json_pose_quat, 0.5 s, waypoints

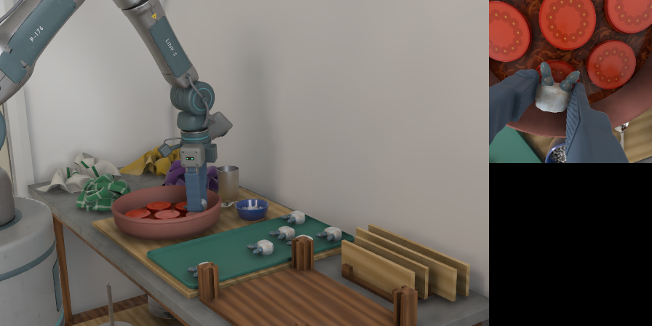R 523 207 63, 3 5 -100, 50 86 6, 36. Base. Camera 49 -1374 622, 33 90 -28, 93 -36 -4
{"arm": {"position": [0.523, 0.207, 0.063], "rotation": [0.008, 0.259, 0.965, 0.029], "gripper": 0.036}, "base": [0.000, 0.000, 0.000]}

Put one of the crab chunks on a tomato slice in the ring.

{"arm": {"position": [0.523, 0.208, 0.052], "rotation": [0.009, 0.260, 0.965, 0.029], "gripper": 0.044}}
